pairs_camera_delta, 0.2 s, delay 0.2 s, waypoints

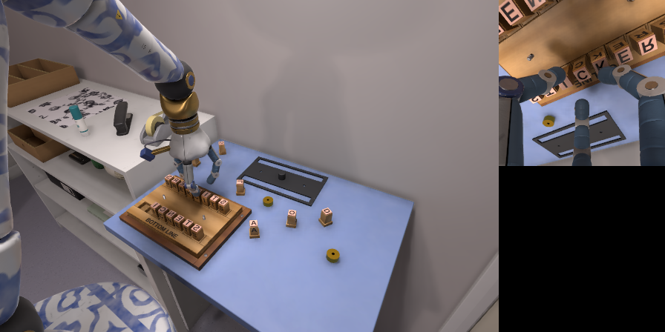R -122 40 678, 7 80 59, 5 -59 80, 41, tips 0 -29 146, 25 14 146, -25 15 147. Base. Camera 510, -6 -80 -60

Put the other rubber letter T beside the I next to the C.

position x=+87 y=-19 z=+34 rotation rx=+0.2 ry=+0.4 rz=-0.5 grip=-1 thumb thumb_x=+0 thumb_y=+1 thumb_z=+0 index index_x=+0 index_y=+0 index_z=+0 middle middle_x=+0 middle_y=+0 middle_z=+0 | base forward=+0 left=+0 turn_left=+0.0
